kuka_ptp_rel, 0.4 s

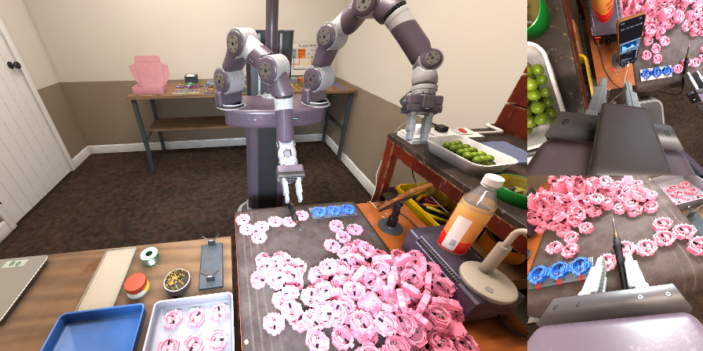R joints -43 32 72 69 -133 55 -5, 474 10 796, 87 -2 -50, -3 -100 -1, 34. L joints 35 14 26 93 42 36 -84, 487 376 1012, 47 -16 -87, -30 -95 1, 30. Torso joints 687. Base. Camera 1097 -170 1303, -83 10 -54, 12 99 0

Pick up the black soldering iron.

R: PTP_REL {A1 6.32, A2 5.42, A3 1.28, A4 -10.19, A5 -6.70, A6 -3.42, A7 -2.15}
R: GRIP(31.4)
L: PTP_REL {A1 0.01, A2 0.60, A3 -1.23, A4 0.80, A5 0.17, A6 -0.12, A7 -0.21}
